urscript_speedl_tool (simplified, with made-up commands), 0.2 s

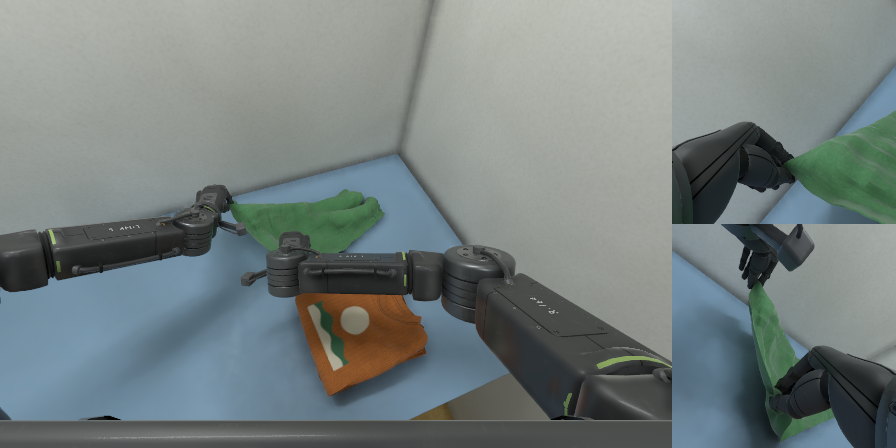R -103 613 340, -1 99 13, -8 -13 99, 0, tips 12 31 105, 18 43 106, 4 42 106, -10 38 102, -23 40 92. L -270 580 467, -4 91 41, 10 41 -91, 0, tips 10 -35 105, 21 -38 104, 2 -43 106, -11 -38 103, -23 -39 92. Base. Head 0 54. Camera 1499, 0 82 58, 100 0 0

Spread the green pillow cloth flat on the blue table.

right: speedl(in_tool([-0.063, 0.074, -0.148, -0.30, 0.02, -0.12]), a=5)
right: rq_move(255)
right: set_thumb([0.000, 0.000, 0.000])
right: set_index([0.000, 0.000, 0.000])
right: set_middle([0.000, 0.000, 0.000])
right: set_ring([0.000, 0.000, 0.000])
right: set_little([0.000, 0.000, 0.000])
left: speedl(in_tool([0.008, -0.061, -0.129, 0.19, 0.12, 0.18]), a=5)
left: rq_move(255)
left: set_thumb([0.000, 0.000, 0.000])
left: set_index([0.000, 0.000, 0.000])
left: set_middle([0.000, 0.000, 0.000])
left: set_ring([0.000, 0.000, 0.000])
left: set_little([0.000, 0.000, 0.000])
set_base([0.000, 0.000, 0.00])
set_head([0.00, 0.00])
